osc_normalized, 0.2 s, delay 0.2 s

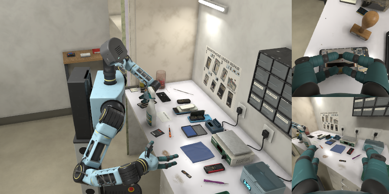R 298 -375 292, 66 73 -20, 74 -67 -2, 112, tips 19 -66 131, 19 66 131, -19 66 131, -19 -66 131. L 258 514 31, -28 49 -83, 87 49 0, 7, tips 19 12 109, 19 -11 109, -19 -12 109, -19 12 109. Base. Camera 187 -1252 1087, 4 86 -50, 100 -4 0

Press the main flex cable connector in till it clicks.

[0.000, 0.000, 0.000, 0.000, 0.000, 0.000, -1.00, 0.000, 0.000, 0.000, 0.000, 0.000, 0.000, 0.000, 0.000, 0.000, 0.000, 0.000, 0.000, -0.001, -0.002, -0.028, 0.000, 0.000, 0.004, 0.06, 0.000, 0.048, 0.038, 0.000, -0.054, 0.038, 0.000, -0.047, 0.038, 0.000, 0.046, 0.037, 0.000, 0.000, 0.000]
